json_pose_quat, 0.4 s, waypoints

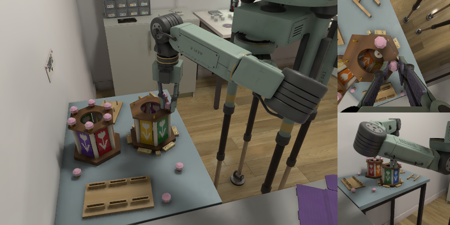R 515 -99 159, -1 0 -100, -58 81 0, 23. Base. Camera 959 420 617, -53 -61 -59, -76 66 -1
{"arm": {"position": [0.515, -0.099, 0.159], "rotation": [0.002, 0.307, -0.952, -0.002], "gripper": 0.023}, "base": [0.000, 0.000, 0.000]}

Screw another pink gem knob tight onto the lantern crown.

{"arm": {"rotation": [0.001, -0.181, -0.983, 0.004], "gripper": 0.000}}
